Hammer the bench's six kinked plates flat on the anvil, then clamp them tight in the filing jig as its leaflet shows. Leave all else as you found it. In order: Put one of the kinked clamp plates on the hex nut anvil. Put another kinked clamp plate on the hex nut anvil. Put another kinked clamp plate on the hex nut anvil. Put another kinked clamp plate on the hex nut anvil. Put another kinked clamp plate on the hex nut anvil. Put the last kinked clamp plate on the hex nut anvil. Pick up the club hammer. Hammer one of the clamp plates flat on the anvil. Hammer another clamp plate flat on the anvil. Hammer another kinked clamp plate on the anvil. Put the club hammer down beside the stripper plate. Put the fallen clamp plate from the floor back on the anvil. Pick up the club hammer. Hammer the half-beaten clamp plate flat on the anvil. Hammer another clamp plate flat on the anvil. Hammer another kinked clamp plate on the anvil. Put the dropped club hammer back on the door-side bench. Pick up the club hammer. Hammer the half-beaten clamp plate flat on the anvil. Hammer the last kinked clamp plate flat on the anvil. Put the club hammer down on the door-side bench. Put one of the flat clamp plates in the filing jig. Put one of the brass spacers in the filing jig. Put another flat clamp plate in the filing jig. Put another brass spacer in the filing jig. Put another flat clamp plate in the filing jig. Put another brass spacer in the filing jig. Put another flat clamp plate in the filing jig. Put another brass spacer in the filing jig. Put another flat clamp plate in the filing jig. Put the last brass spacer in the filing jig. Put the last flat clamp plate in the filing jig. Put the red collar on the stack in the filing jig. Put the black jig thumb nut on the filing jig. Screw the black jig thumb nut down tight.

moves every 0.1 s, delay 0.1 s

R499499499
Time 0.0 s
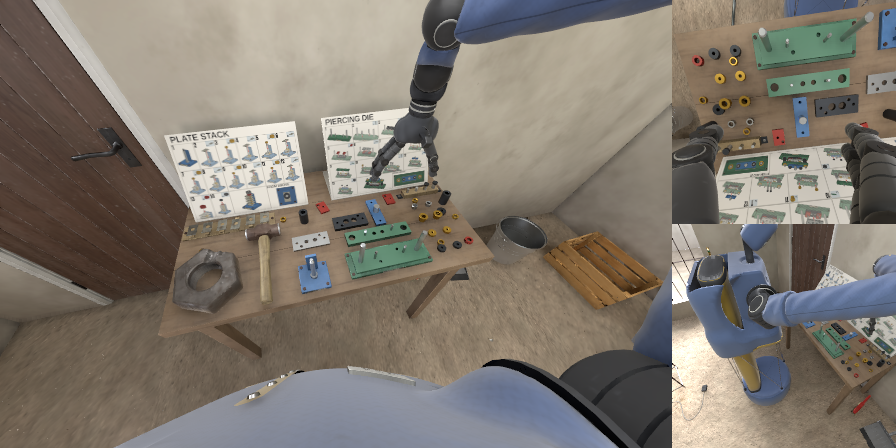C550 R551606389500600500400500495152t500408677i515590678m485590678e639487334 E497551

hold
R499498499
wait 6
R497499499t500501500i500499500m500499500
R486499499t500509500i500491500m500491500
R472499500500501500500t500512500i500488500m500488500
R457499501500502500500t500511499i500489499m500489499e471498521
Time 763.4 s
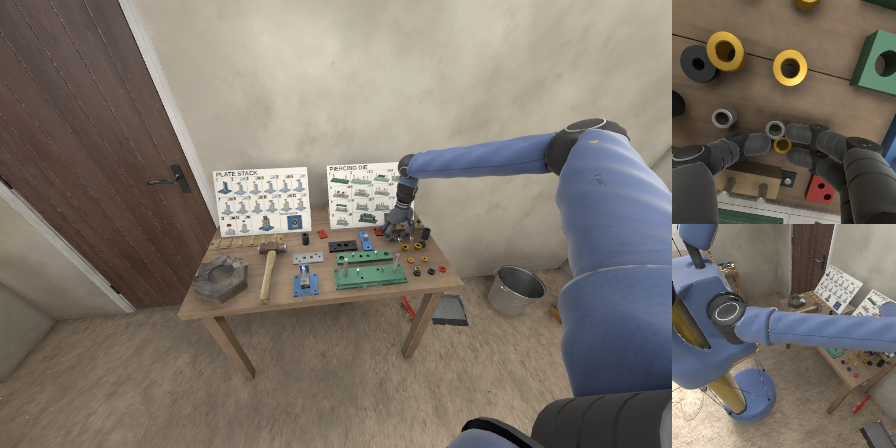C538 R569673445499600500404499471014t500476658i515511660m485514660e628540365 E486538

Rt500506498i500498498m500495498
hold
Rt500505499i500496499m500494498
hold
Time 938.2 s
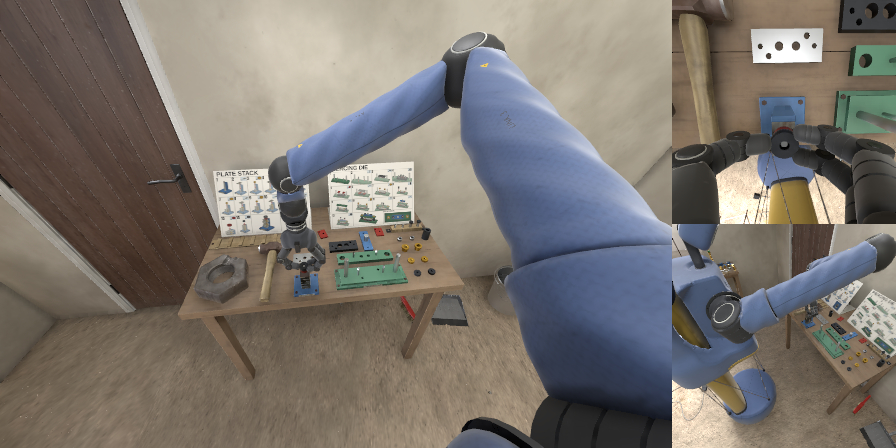C538 R473648380503600499600497494023t500475659i515520660m485521660e564509379 E486538

R499498499500532500500
R499498499499532500500e506509502
R499498499499532499500
R499498499500531499500
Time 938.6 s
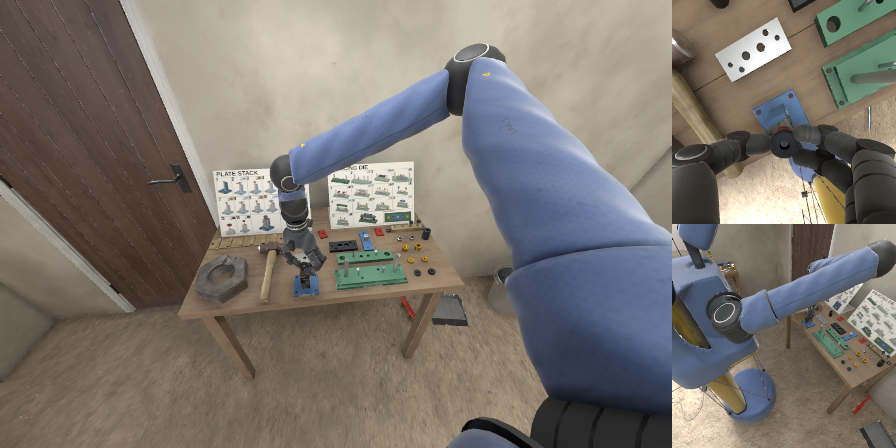C538 R473648379502600497586496449023t500475659i515520660m485521660e566512380 E486538

R499498499500531500500
R499498499500532500500
R500498499500532500500
R499498499500532499500e506509502
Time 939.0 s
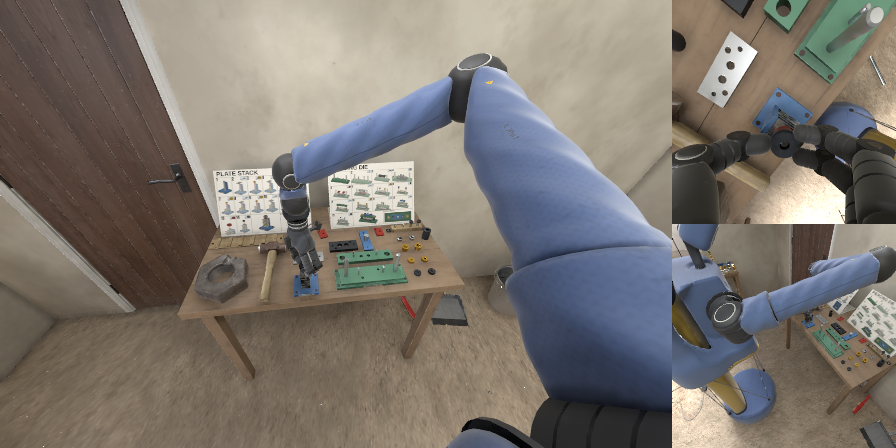C538 R472648380501600496555496416023t500475659i515520660m485521660e570517381 E486538

R499498498500532499500
R498498498500532500500
R499499499500500500500
hold
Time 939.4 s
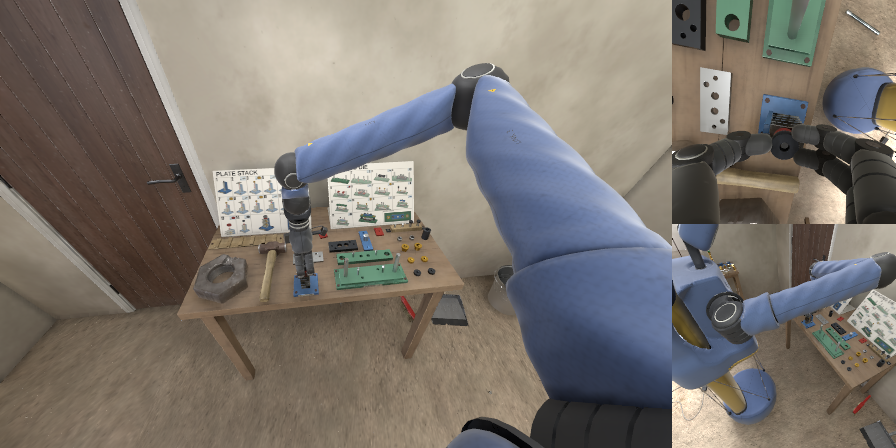C538 R473648379499600496515496401023t500475659i515519660m485522660e572519382 E486538

hold
R500499499
hold
hold
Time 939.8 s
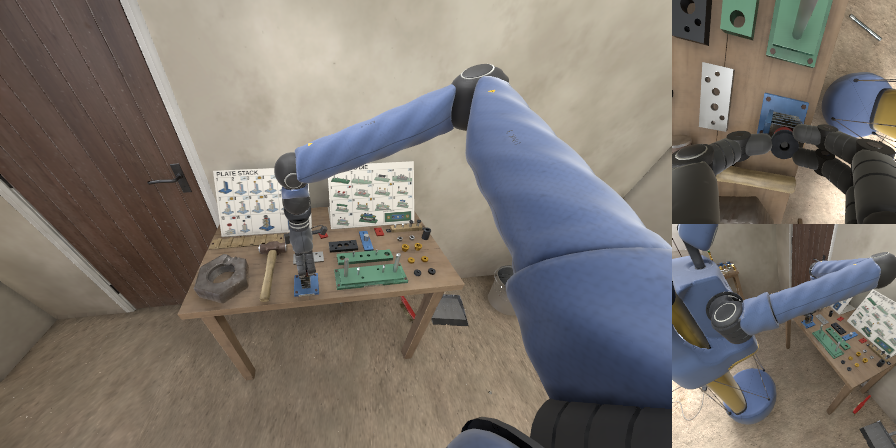C538 R473648380500600496528496404022t500475659i515519660m485521660e572519382 E486538

Rt500513494i500490496m500488495
Rt500516492i500487494m500485493
R500499499500502500500
R500499499500506500500t500517491i500486494
R500499499500508500500e502501500
R500499499500509500500i500487494m500485492
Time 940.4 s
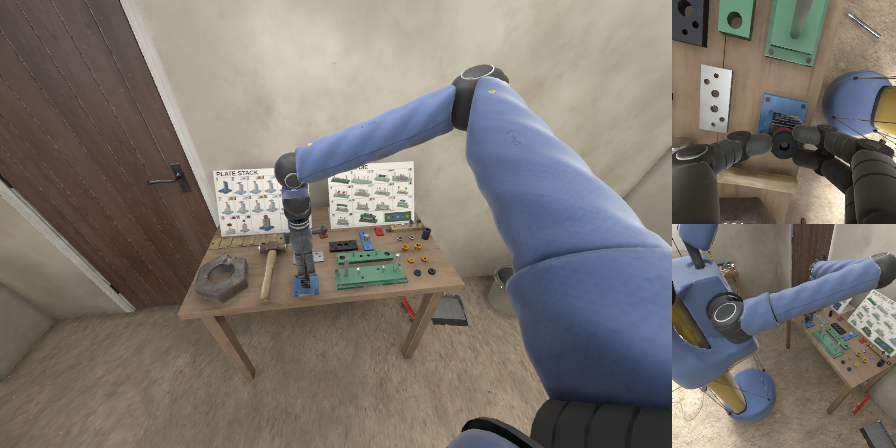C538 R473648380500600496522496403021t500476659i515518659m485521660e572519382 E486538

R500498499500510500500
R500499499500511500500
R500499499500509500500
R499498499500506500500
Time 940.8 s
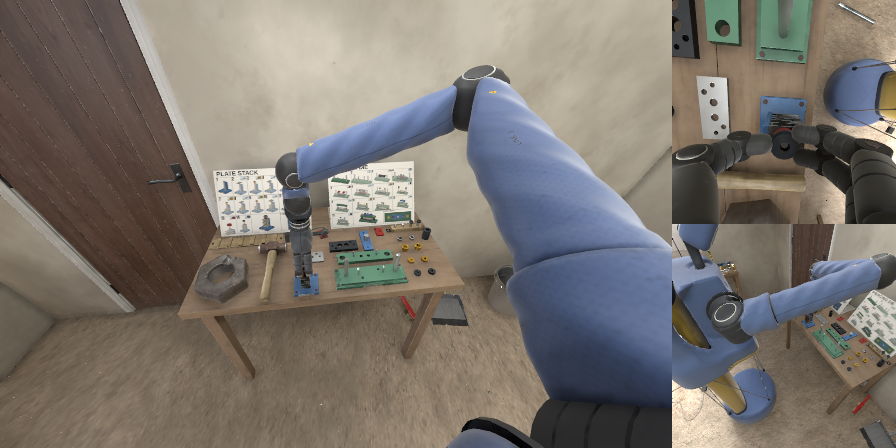C538 R473648380500600496510496401021t500476659i515517659m485522660e573520382 E486538

R499499499500504500500
R498499499500504500500
R498498499500504500500i500490495m500482491
R498498499500504500500
